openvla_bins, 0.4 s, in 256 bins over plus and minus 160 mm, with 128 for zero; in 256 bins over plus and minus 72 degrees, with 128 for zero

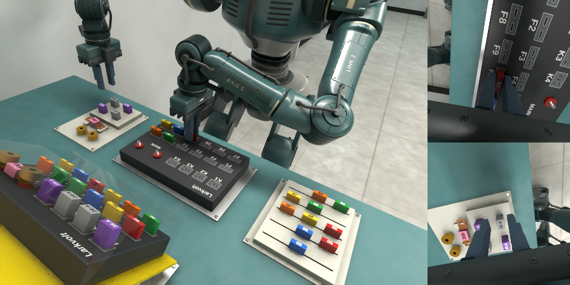R -323 -179 807, -7 78 62, 54 -49 68, 28. L -56 -22 684, -7 79 61, -54 49 -69, 12. Base. Camera 1265, 7 -79 -61

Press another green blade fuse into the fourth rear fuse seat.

128 128 128 128 128 128 64 129 127 126 128 128 128 51 128 128 128
